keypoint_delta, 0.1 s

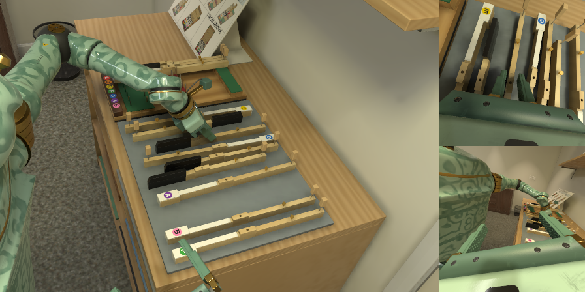R -41 573 318, -52 7 85, 78 -38 50, 110. L 49 768 854, 56 80 22, 37 0 -93, 24. Base. Camera 814, 7 69 72, 99 -10 0

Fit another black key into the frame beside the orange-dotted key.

R500500500 L500500500491500522509500478 B500500500
